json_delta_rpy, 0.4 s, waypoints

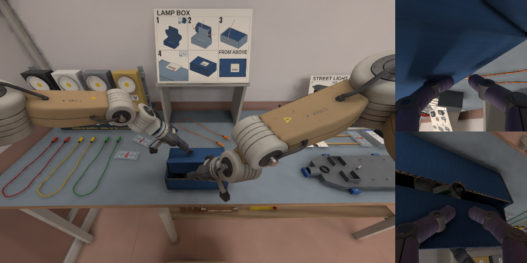R 398 1 920, 46 38 -81, -48 87 14, 16, tips 0 -15 146, 0 17 147. L 515 41 919, 23 -55 -80, 83 54 -13, 17, tips 0 17 146, 0 -17 146. Base. Head 0 41. Camera 106 1 1368, 75 0 -66, 0 -100 0

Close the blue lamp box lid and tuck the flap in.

{"right": {"position": {"x": -17.2, "y": -1.6, "z": -12.8}, "rotation": {"roll": 0.1, "pitch": -0.1, "yaw": 0.0}, "grip": 0.17, "thumb": {"thumb_x": 0.0, "thumb_y": -5.9, "thumb_z": 2.0}, "index": {"index_x": 0.0, "index_y": -0.1, "index_z": 0.3}}, "left": {"position": {"x": -10.5, "y": 0.0, "z": -13.6}, "rotation": {"roll": 6.7, "pitch": -0.1, "yaw": 2.0}, "grip": 0.15, "index": {"index_x": 0.0, "index_y": -1.4, "index_z": 1.1}}, "base": {"forward": 0.1, "left": 0.0, "turn_left": 0.0}}
